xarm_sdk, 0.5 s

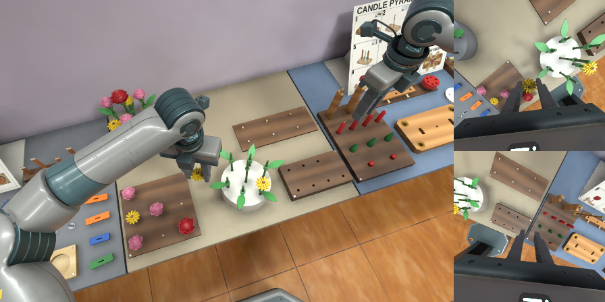R 592 -343 247, 1 0 -100, 31 -95 0, 26. L 591 94 161, -1 0 -100, -48 -88 1, 38. Base. Camera 298 90 793, 47 -12 -88, -29 -96 -2
right.set_servo_cartesian([591.6, -343.2, 247.0, 179.9, -0.5, 18.1])
right.set_gripper_position(172)
left.set_servo_cartesian([591.1, 94.3, 160.6, 179.5, 0.5, -28.6])
left.set_gripper_position(249)
base.move(0.0, 0.0, 0.0)

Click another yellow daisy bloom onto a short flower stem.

right.set_servo_cartesian([591.5, -343.7, 246.8, 179.9, -0.5, 18.1])
left.set_servo_cartesian([628.0, -45.3, 195.4, 180.1, 0.3, -30.2])
left.set_gripper_position(196)
